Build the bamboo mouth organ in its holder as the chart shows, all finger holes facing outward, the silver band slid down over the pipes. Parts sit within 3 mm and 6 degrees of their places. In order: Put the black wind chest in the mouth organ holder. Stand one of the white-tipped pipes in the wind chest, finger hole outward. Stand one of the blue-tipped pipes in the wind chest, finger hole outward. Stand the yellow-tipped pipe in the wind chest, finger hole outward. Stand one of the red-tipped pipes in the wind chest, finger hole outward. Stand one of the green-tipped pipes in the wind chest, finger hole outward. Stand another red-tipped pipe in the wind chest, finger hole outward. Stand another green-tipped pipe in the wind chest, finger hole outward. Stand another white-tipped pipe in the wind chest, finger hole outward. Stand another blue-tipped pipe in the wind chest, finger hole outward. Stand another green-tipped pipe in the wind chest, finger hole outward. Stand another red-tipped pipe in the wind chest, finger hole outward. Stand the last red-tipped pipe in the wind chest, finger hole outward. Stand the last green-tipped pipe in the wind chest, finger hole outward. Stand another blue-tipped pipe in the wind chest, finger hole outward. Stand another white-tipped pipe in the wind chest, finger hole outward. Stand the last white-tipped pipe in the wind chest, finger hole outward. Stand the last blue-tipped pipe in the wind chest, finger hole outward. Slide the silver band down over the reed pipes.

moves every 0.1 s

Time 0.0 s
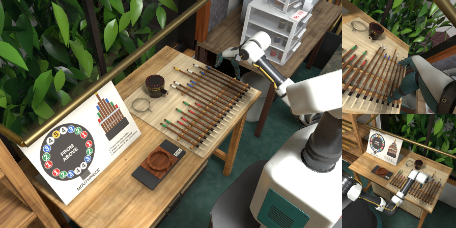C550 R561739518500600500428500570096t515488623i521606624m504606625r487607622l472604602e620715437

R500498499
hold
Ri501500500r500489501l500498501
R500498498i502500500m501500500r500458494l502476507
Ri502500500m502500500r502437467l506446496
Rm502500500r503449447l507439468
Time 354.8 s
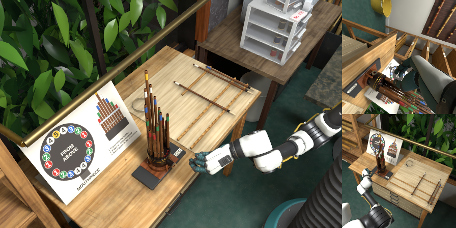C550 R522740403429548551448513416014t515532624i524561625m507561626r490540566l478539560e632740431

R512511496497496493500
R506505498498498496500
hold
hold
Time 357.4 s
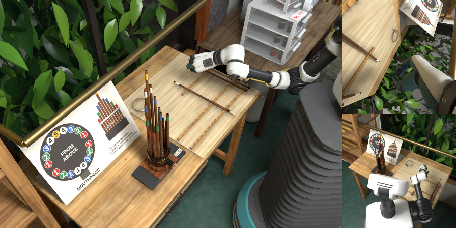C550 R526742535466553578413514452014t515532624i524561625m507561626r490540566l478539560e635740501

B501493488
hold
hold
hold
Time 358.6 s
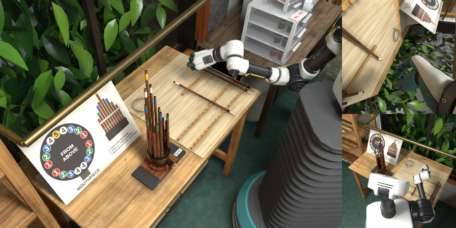C550 R526744536466559573415513449014t515532624i524561625m507561626r490540566l478539560e635739507

R491510498485493493500
R491510497483492492500
R492510496482492491500
R493508496482492491500
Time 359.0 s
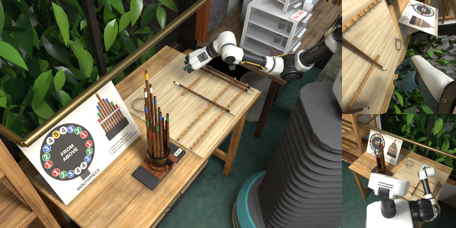C550 R522750534468579552422509438014t515532624i524561625m507561626r490540566l478539560e630733516

R495508496481491492500
R497507496481492492500
R499506496481492492500
R502506495480492492500
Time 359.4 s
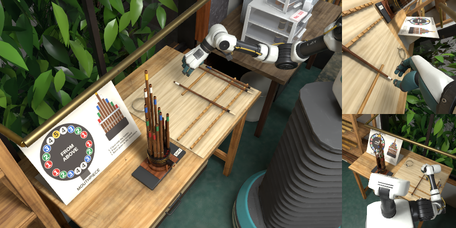C550 R520754532474593525431500427014t515532624i524561625m507561626r490540566l478539560e625726526

R504505495480492492500
R505505495480493493500
R506507493480493494500
R506511491481494495500
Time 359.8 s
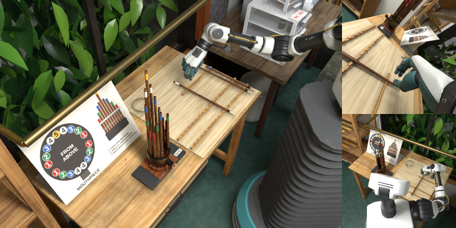C550 R523758529482598494438485423014t515532624i524561625m507561626r490540566l478539560e621720532

R505514490484496495500
R502515491491498497500
R500514494496499499500
R501510497
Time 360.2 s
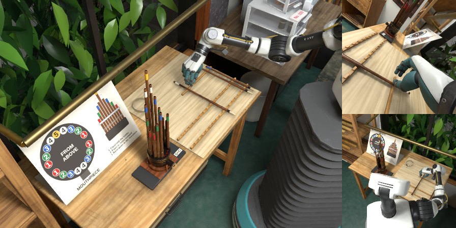C550 R523765525487597482440477423014t515532624i524561625m507561626r490540566l478539560e618719530

R501505498
R501501499
hold
hold
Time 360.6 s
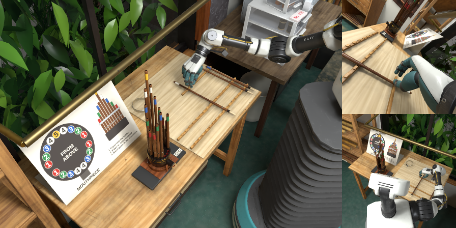C550 R523766525486597482440477423014t515532624i524561625m507561626r490540566l478539560e617720529

R501505499
R502512499501499501500
R502516498
R501515498
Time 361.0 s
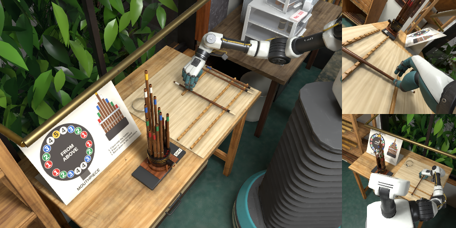C550 R524772525486597482441478423014t515532624i524561625m507561626r490540566l478539560e617721528

R500513498
R500510498
R501507498
R501503499
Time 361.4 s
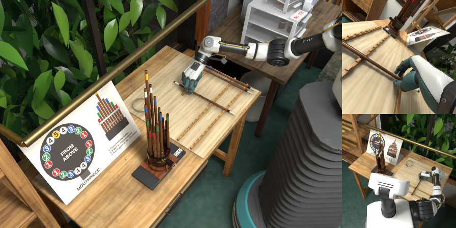C550 R523777525486597482441478423014t515532624i524561625m507561626r490540566l478539560e615721526

hold
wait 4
R502498498
hold
hold
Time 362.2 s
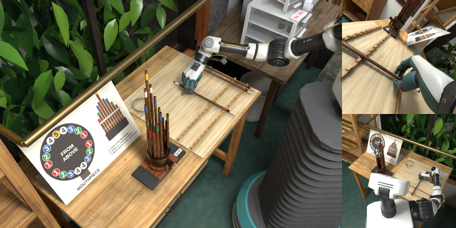C550 R523777525486597483441478423014t515532624i524561625m507561626r490540566l478539560e615721526

hold
Rt500505500i500496500m500494500
hold
Rt500505500i500495500m500494500
Rt500500499i500495500m500499499
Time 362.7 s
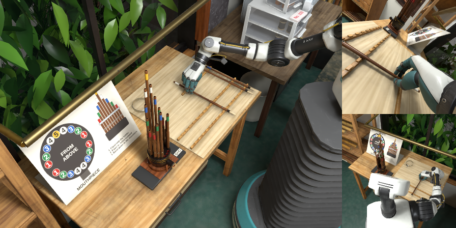C550 R523777525486597483441478423007t515535625i524557626m507557626r490540566l478539560e615721526

Rt500502499i500498500m500498499
Rt501507498i499498499m499496498r500500499
Rt501513496i499497498m499494497r500500497l501500497
Rt502516495i498495498m499493497
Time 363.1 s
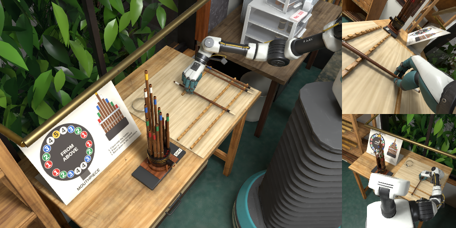C550 R523777525486597483441478423005t515536624i524556625m506556625r490540564l479539558e615721526

Rr500500497
Rr500500497l501500497
Ri499494498m500492497
Rt501513496r500500497
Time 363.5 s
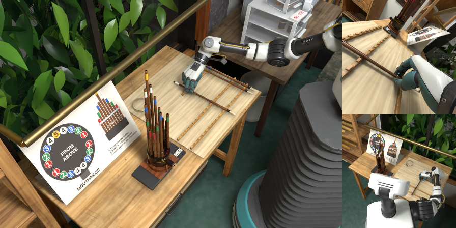C550 R523777525486597483441478423005t515537624i523556625m506556626r490540561l479539555e615721526

Rr500500497l500500498
Rt501507498i499497499m499496498r500500499l500500499
R501499499t500501500i500501500m499500500r500500501l500500501
Rt500498500i500503500m500503500
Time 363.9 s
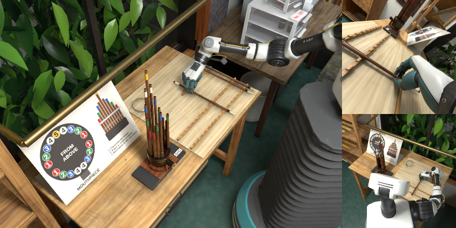C550 R523777525486597483441478423006t515536625i523557625m506557626r490540560l479539554e615721526

Rt500496500i500504500m500504500
Rr500500501
Rt500499500m500504500
Rm500502500r500500502l500500502
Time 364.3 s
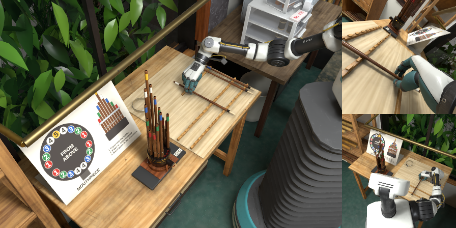C550 R523777525486597483441478423013t515533624i523560625m506560626r491540561l479539555e615721526

hold
Rm500500499r500500502
Rt500499500r500500502l500500502
hold
Rr500500502l500500502
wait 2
Rt500506500i500495500m500496500
hold
